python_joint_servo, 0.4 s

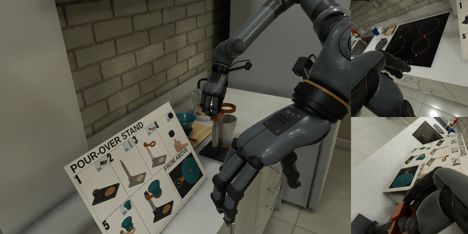R joints 49 125 -73 133 131 -27 -45, 406 -381 1018, 1 0 -100, 75 66 1, 22, tips 17 30 123, 25 68 125, 6 69 124, -14 62 121. L joints 45 57 -25 123 51 -97 53, 575 194 1182, 0 0 -100, -100 0 0, 96, tips 17 13 122, 29 -106 123, 6 -107 125, -18 -107 121. Torso joints 729. Base. Camera 756 472 1466, -20 -87 -45, -97 25 -5
right.servo_j([0.862, 2.183, -1.270, 2.313, 2.281, -0.463, -0.777])
right.gripper.move(0.022)
right.move_thumb(0.017, 0.030, 0.123)
right.move_index(0.025, 0.068, 0.125)
right.move_middle(0.006, 0.069, 0.124)
right.move_ring(-0.014, 0.062, 0.121)
left.servo_j([0.789, 0.995, -0.436, 2.145, 0.896, -1.699, 0.925])
left.gripper.move(0.096)
left.move_thumb(0.017, 0.013, 0.122)
left.move_index(0.029, -0.106, 0.123)
left.move_middle(0.006, -0.107, 0.125)
left.move_ring(-0.018, -0.107, 0.121)
torso.move(0.729)
base.move(0.000, 0.000, 0.000)

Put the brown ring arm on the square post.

right.servo_j([0.854, 2.177, -1.272, 2.313, 2.271, -0.454, -0.774])
right.gripper.move(0.007)
right.move_thumb(0.023, 0.063, 0.108)
right.move_index(0.023, 0.046, 0.117)
right.move_middle(0.006, 0.057, 0.120)
